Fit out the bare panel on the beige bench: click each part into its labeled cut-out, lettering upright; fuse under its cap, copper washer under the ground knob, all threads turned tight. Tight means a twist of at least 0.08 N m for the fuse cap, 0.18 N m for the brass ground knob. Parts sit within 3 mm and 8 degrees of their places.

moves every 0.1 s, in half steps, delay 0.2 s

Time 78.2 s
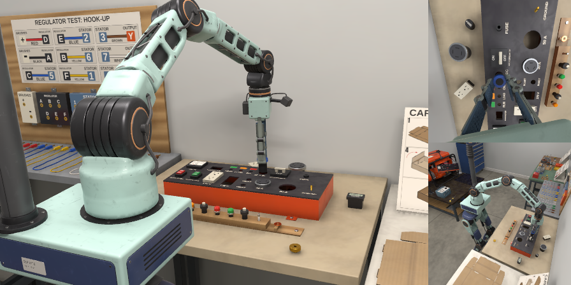C517 R531611581499600501483501401032e482508516

R500512500
R500512498
R500512500
R500512500
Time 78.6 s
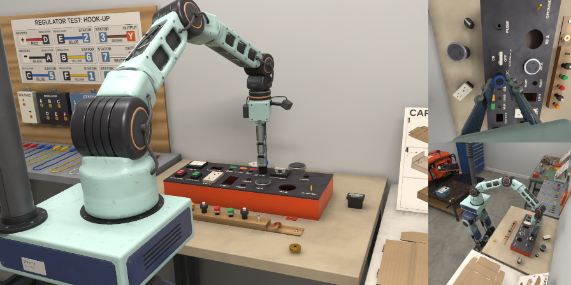C517 R531614581499600501483501401032e482509517

R500512500
R500512498
R500512498
R498512500
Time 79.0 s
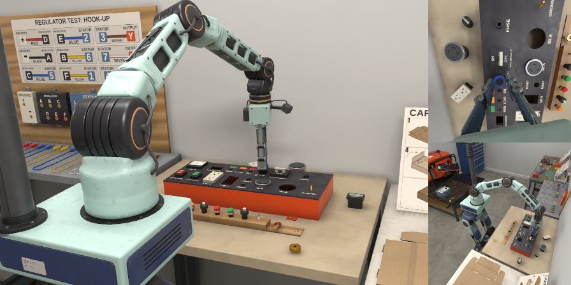C517 R531616581499600501483501401032e483511518

R498512500
R500512500
R500512498
R500512498
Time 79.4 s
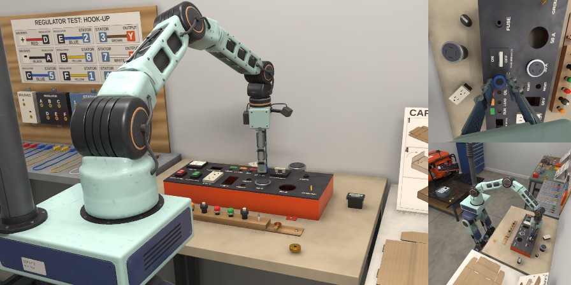C517 R531618581500600501483501401032e483512518

R498512500
R498516500
R498520500
R498526498
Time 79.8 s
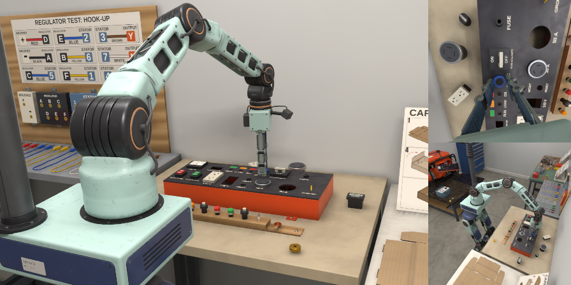C517 R531620581500600501483501401032e483512518

R498530498
R498534498
R498540498
R502504502
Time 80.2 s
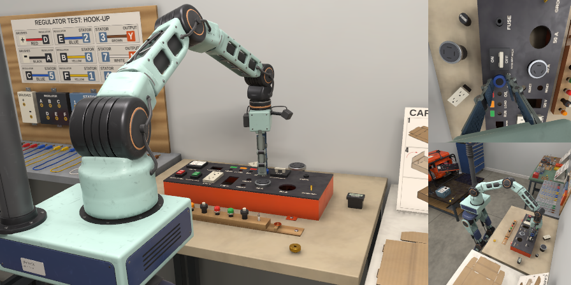C517 R531620581500600501483501401032e483513519

R500504500
hold
hold
hold
